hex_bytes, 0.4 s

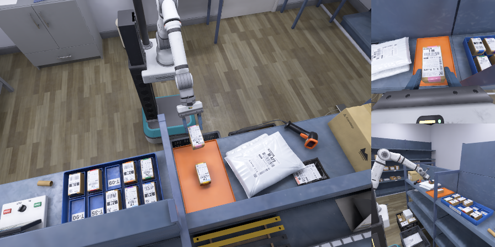R 29 899 458, 19 69 -70, -97 1 -25, 57. Base. Camera 1112, -1 88 48, 100 1 0

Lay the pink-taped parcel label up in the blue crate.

5409444778117D381386A800800800
